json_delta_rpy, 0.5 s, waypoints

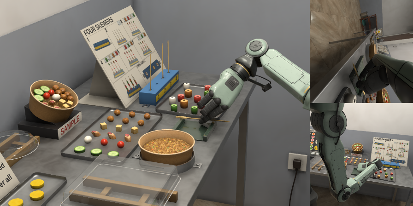R 516 153 28, 56 36 -74, -54 84 0, 0, tips 20 47 148, 22 66 150, 8 53 85, -14 49 75. Base. Camera -542 1154 672, 73 -56 -38, -62 -79 -2

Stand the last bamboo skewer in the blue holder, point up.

{"arm": {"position": {"x": 10.2, "y": -1.2, "z": 46.3}, "rotation": {"roll": 7.2, "pitch": 6.9, "yaw": -9.3}, "thumb": {"thumb_x": 0.1, "thumb_y": 2.1, "thumb_z": -0.5}, "index": {"index_x": -0.4, "index_y": -2.9, "index_z": 0.4}, "middle": {"middle_x": 0.0, "middle_y": 0.0, "middle_z": -0.6}, "ring": {"ring_x": 0.0, "ring_y": 0.0, "ring_z": 0.4}}, "base": {"forward": -0.1, "left": 0.0, "turn_left": 0.0}}
